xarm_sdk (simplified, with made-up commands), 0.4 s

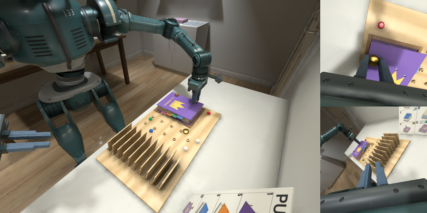R 415 -164 236, 26 87 -42, 80 -43 -41, 12. L 436 421 67, 0 0 -100, 21 -98 0, 24. Base. Camera 777 -105 522, -59 50 -63, 66 75 -2
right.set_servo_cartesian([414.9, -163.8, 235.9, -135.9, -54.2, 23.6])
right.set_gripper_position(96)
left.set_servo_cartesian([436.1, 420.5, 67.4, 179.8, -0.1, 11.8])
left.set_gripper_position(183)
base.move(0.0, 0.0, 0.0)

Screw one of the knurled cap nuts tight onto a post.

right.set_servo_cartesian([414.8, -163.9, 235.9, -135.9, -54.2, 23.6])
left.set_servo_cartesian([436.1, 420.4, 67.4, 180.0, 0.0, -39.3])
left.set_gripper_position(0)
base.move(0.0, -0.1, 0.0)
